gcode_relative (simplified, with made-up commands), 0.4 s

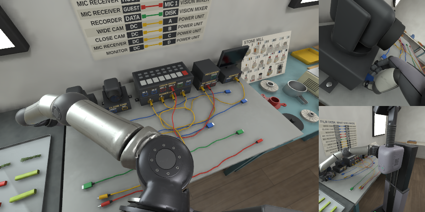R 526 -383 30, 10 -22 -97, -90 -45 1, 16, tips 10 26 104, 21 54 106, 4 55 106, -8 36 47. Base. Head -80 51. Camera 63 -76 633, 11 -62 -78, -98 -17 0

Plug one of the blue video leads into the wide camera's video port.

G91 G1 X-25.0 Y11.0 Z33.9 A0.1 B0.2 C0.7 S26.9
M100 (thumb) -0.2 -11.3 1.5
M100 (index) 0.8 9.6 0.7
M100 (middle) -0.1 8.3 0.8
M100 (ring) 0.0 -0.5 2.0
M100 (base) 0.5 -0.3 0.0
